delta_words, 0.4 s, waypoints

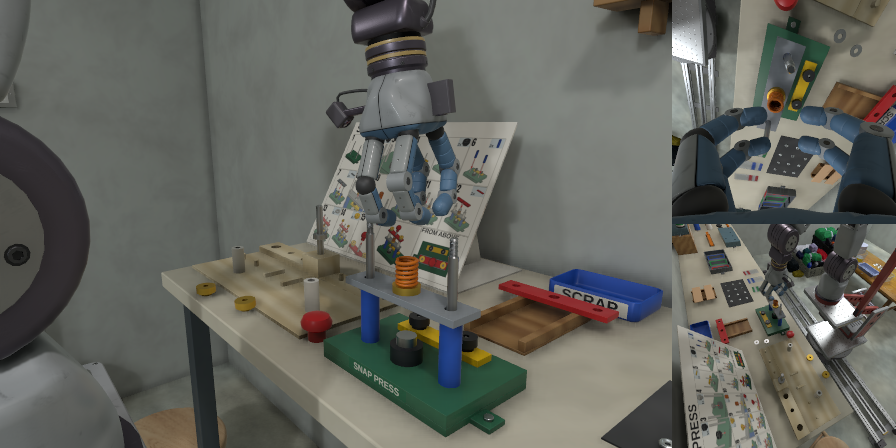R 81 111 484, 12 99 -7, 57 -1 82, 32, tips 19 -24 131, 18 24 130, -18 23 131, -18 -23 130. Camera 1104, -1 22 97, 100 2 0

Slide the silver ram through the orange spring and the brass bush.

R left 48 up 10 away 161 tipaway 2 tipleft 4 close 1i500499500m500500500r500500500
